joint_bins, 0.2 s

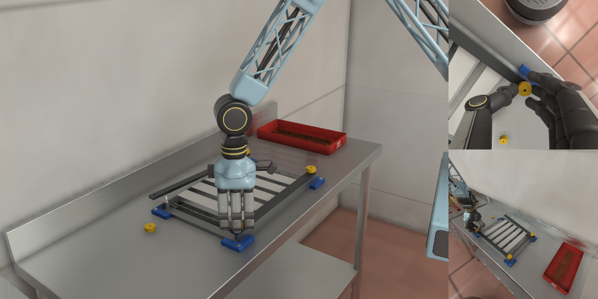R joints 3 34 25 117 -21 34 -81, 606 178 65, -2 4 -100, -45 89 4, 22, tips 0 -21 175, 30 16 176, 0 25 178, -30 16 176. Torso joints 469. Camera 168 1003 665, 45 -80 -40, -88 -47 -5

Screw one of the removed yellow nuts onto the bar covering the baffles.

112 123 108 130 147 122 191 12 128 128 128 128 128 128 128 128 128 128 128 128 128
